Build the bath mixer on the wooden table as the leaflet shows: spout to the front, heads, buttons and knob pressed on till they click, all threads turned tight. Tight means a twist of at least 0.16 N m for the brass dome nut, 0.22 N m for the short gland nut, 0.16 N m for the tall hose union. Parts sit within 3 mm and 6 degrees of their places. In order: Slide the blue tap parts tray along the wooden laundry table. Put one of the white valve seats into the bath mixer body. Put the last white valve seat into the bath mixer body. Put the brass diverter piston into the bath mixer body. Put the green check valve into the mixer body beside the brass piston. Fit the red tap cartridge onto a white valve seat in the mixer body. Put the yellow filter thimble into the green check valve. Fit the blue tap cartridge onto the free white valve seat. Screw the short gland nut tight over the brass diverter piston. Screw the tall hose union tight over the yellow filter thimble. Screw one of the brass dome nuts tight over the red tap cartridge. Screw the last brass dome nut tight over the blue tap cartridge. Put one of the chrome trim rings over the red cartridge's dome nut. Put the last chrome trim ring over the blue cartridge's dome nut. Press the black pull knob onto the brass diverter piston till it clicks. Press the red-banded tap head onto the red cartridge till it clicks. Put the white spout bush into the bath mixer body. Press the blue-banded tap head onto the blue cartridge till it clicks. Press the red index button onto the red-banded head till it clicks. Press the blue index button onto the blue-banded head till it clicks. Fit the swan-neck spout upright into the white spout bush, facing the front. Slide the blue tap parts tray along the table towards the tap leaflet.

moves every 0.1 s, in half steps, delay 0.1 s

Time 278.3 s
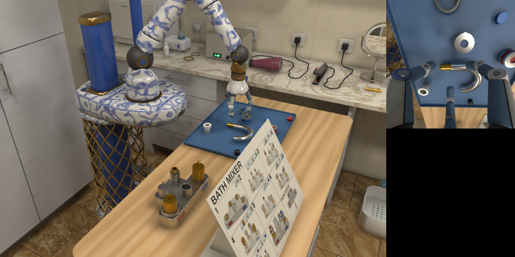C531 R545680591500600500556500417066t500459647i536521647m464520646e494558614

R544516596502472499500
R544520593502474499500
R538528582500476500500
R530534563502480499500
R521534542502486499500
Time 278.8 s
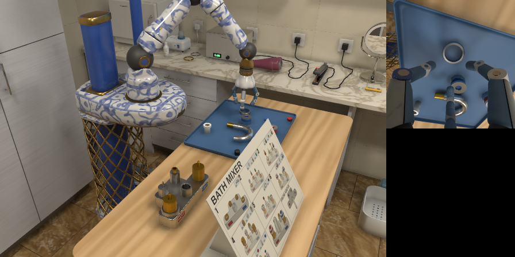C531 R556686615499600499574500433066t500459647i536521647m464520646e499566626

R511528520
R503518507
hold
hold
hold
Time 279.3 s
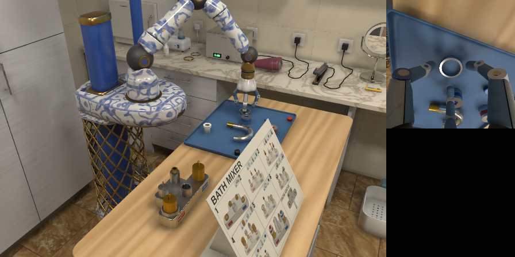C531 R558692619499600500577500436066t500459647i536521647m464520646e502571629

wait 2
R501506502
R503512503
R503518503
R501520502
R500518500
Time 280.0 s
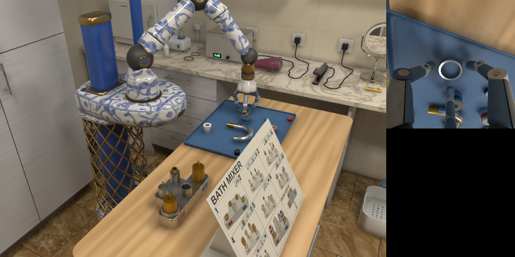C531 R558694620500600500577500436066t500459647i536521647m464520646e503572629

R500514500
hold
R500502500
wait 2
Rt500506500i496497501m504498501
Rt500512500i491494501m509495501
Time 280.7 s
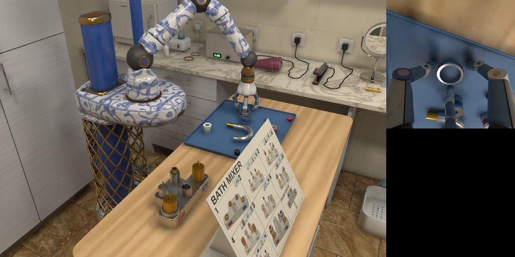C531 R559697620500600500577500436066t500459647i536521646m464520646e505574629

Rt500505499i493495500m507497500
Rt500505498i493496498m506497498
Rt500509497i488493496m511494496
Rt500514496i482490494m517491494
R499492498m517491494
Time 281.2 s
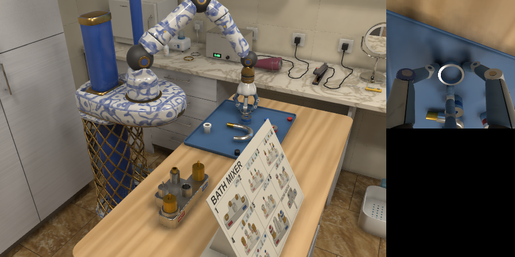C531 R559697620500600500577500436051t500468646i530517646m470516646e505574629

R499476498i483490494
R495454491t500512496
R487434474
R479432448i483491494
R467446424500500500500
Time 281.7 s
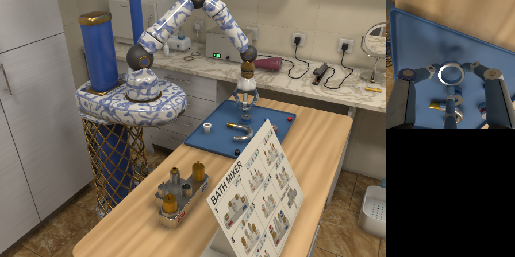C531 R557688618500600500577500436049t500469646i529517646m471516646e500568627

R460464406
R457476401e480470457
R455482400e483476457
R457484401e485480453
R457486399e485484453
